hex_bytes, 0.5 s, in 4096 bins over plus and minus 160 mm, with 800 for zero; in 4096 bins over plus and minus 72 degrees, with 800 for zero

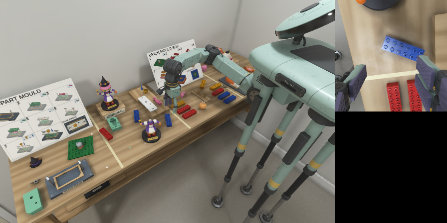R 17 700 813, -2 100 0, -48 -1 88, 66. Base. Camera 840, 0 67 74, 100 1 0

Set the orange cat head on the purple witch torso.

1818988807FD7FB6D8742800800800
